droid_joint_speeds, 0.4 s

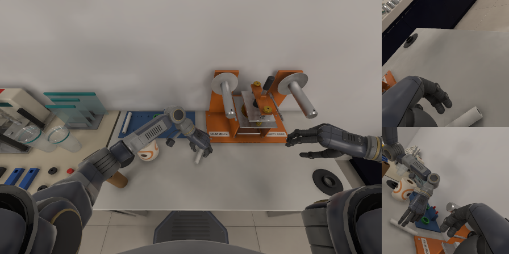R joints 97 38 -42 103 107 -113 -57, 313 -339 262, 24 41 -88, 44 76 47, 49, tips 15 15 125, 24 79 126, 6 79 125, -10 40 66, -21 39 59. L joints 18 45 -70 74 78 -77 -70, 406 -43 47, -1 -3 -100, 39 92 -4, 36, tips 15 -22 124, 24 -73 125, 6 -72 125, -10 -41 66, -21 -39 60. Torso joints 580. Base. Head 0 54. Camera 105 -1 671, 58 0 -81, 0 -100 0

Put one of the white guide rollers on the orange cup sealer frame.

[0.00, 0.00, 0.00, 0.00, 0.00, 0.00, 0.00, 0.49, 0.000, 0.000, 0.000, 0.000, 0.000, 0.000, 0.000, 0.000, 0.000, 0.000, 0.000, 0.000, 0.000, 0.000, 0.000, -0.03, -0.07, -0.05, -0.16, -0.01, 0.12, -0.14, 0.77, 0.000, -0.011, 0.000, 0.000, 0.012, 0.000, 0.000, 0.014, 0.000, 0.000, 0.000, 0.000, 0.000, 0.000, 0.000, 0.000, 0.000, 0.000, 0.000, 0.00, 0.00]
